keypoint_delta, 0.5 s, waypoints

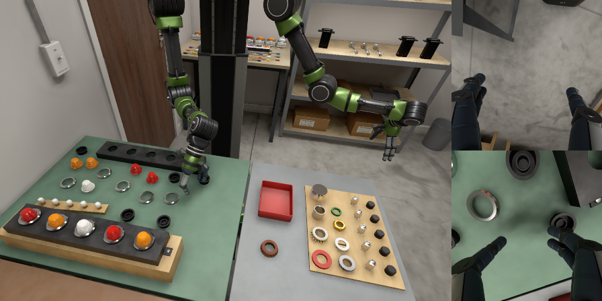R -98 711 636, 0 100 0, 56 0 83, 66, tips 0 -42 145, 12 41 146, -12 41 146. L 726 702 877, 0 100 0, -1 0 100, 126, tips 0 75 145, 12 -74 147, -12 -74 147. Camera 761, 2 65 76, 100 -3 0

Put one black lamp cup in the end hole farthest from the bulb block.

R526499550498501495501501504t500500500i500500500m500500500 L500501500
